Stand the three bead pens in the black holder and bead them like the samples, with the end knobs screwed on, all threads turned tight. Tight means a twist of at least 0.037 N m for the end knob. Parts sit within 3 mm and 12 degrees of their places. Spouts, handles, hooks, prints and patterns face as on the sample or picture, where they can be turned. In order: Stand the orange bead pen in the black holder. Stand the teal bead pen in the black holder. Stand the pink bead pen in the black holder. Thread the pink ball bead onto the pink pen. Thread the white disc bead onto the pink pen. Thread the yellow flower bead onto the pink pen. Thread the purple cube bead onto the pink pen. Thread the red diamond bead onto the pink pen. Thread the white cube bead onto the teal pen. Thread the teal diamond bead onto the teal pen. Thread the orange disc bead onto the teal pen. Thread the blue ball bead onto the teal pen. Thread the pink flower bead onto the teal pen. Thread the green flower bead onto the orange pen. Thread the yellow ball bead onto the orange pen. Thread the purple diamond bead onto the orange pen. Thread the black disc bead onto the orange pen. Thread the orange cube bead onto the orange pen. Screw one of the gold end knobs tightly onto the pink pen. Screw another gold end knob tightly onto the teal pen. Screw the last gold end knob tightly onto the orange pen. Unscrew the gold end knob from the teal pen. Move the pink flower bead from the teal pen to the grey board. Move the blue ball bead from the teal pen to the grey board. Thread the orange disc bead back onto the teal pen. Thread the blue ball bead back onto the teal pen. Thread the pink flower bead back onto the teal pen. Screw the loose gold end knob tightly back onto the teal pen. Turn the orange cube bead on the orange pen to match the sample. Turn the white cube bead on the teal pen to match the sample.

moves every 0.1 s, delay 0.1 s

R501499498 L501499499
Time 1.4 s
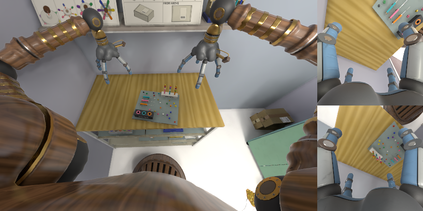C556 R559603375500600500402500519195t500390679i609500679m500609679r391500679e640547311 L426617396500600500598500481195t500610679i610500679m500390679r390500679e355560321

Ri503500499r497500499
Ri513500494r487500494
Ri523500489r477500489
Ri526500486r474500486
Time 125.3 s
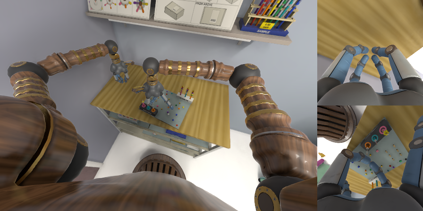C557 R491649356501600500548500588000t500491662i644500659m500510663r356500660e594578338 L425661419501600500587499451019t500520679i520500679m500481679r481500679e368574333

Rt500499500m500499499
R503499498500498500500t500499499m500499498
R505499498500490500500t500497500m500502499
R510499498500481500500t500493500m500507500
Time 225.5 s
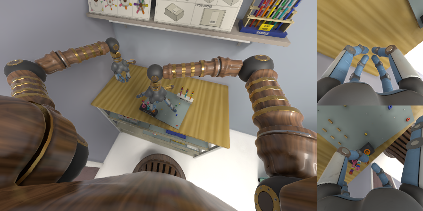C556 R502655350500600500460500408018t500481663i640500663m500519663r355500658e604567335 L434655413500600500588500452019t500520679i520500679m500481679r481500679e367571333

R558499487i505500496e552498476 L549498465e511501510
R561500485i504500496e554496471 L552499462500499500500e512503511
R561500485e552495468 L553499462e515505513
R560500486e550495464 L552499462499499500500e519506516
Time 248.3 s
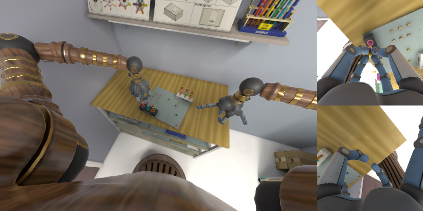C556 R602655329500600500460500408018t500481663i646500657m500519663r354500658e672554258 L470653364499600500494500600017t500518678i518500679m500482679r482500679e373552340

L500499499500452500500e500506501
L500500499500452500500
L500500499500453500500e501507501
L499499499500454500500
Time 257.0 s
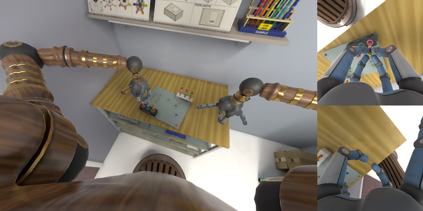C556 R602655329500600500461500408018t500481663i646500657m500519663r354500658e672554258 L470653364500600500401500490017t500518679i518500679m500482679r482500679e372559339

L499499499500455500500e499508500
L499499499500455500500
L500500499500455500500e499508500
L500500499500455500500
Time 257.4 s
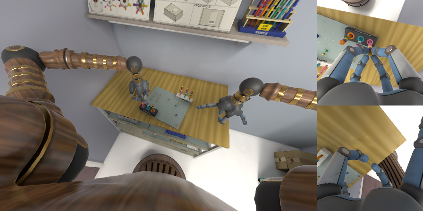C556 R602655329499600500460500408018t500481663i646500657m500519663r354500658e672555258 L470653364500600499431500428017t500518679i518500679m500482679r482500679e371563339

L499499499501454500500e498506499
L499500499501454500500
L500499499500455500500
L500499499500455499500e500510499
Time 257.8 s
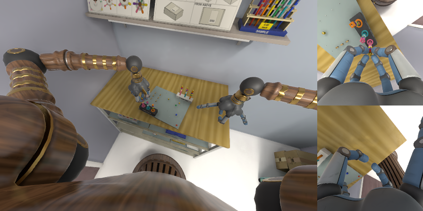C556 R602654329500600500461500408018t500481663i646500657m500519663r354500658e672554258 L470652364500600500495500400017t500518679i518500679m500482679r482500679e370565338

L499500499501454500500
L499500498501454500500
L500500498500455500500e501510500
L500499499500455500500
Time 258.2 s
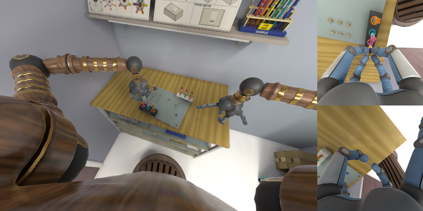C556 R602655329500600500460500408018t500481663i646500657m500519663r354500658e672554258 L470653364500600500561500421017t500518679i518500679m500482679r482500679e370570337

L500499499501455500500e501509500
L499500499501460500500
L499500499500470500500
L500500499500481500500t500495500i495500500m500505500r505500500
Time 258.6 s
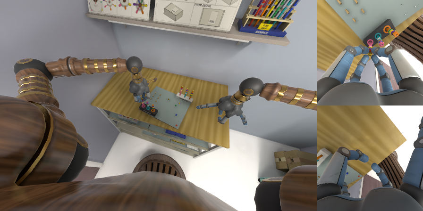C556 R602655329500600500460500408018t500481663i646500657m500519663r354500658e672554258 L470653364500600501596501473017t500518679i518500679m500482679r482500679e370575337

L500499499500489500500
L500499499500506500500t500495500i495500500r506500500e501496502
L499499499500529500500t500499499i497500498m500502498r503500498
L499499499500543500500t500496497i494500496m500506496r507500495e500489502
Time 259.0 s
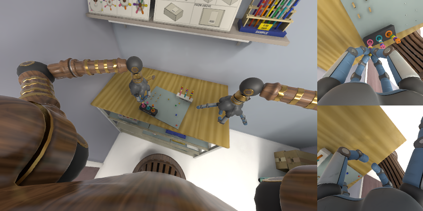C556 R602655329500600500460500408018t500481663i646500657m500519663r354500658e672554258 L470653364500600500597501475010t500514679i515500680m500485679r485500680e370574337

L500500499500546500500t500495497i491500495m500509495r509499494
L500500499500546500500t500495497m500508496e502490503
L499499499500546500500i492500496
L499499499500545500500e501490502
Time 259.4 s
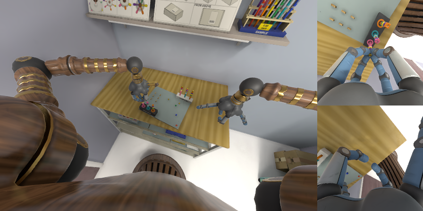C556 R602655329500600500460500408018t500481663i646500657m500519663r354500658e672554258 L470653364500600501557501418008t500514678i514500678m500486678r486500678e370569338

L499500499499545500500
L499499499499545500500e503490503
L500499499500545500500
L500499499500545500500e503492503
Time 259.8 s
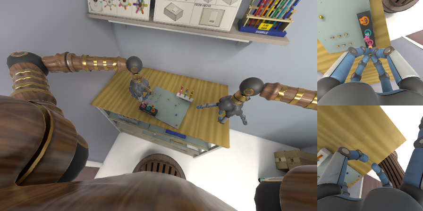C556 R602655329500600500461500408018t500481663i646500657m500519663r354500658e672554258 L470653364500600500490500400008t500514678i514500678m500486678r486500678e371564338

L499499499500545500500
L499500499500546500500e502492502
L499500499499546500500
L500499499499545500500e503492503
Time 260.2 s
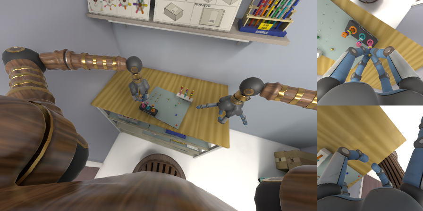C556 R602655329500600500461500408018t500481663i646500657m500519663r354500658e672554258 L470653364500600500428500431008t500514678i514500678m500486678r486500678e371561339

L500499499500545500500
L499499499500546500500e505494503
L499500499500547500500
L500499500500539500500e504494503
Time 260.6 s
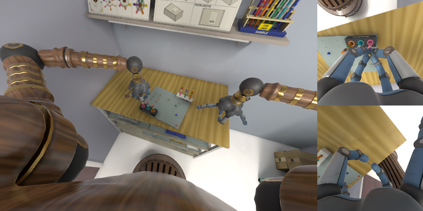C556 R602654329500600500461500408018t500481663i646500657m500519663r354500658e672554258 L470652364500600499400500495008t500514678i514500678m500486678r486500678e372557340

L500499499500520500500
L499500499500506500500
L499500499
Li492501495m501507496r508499496
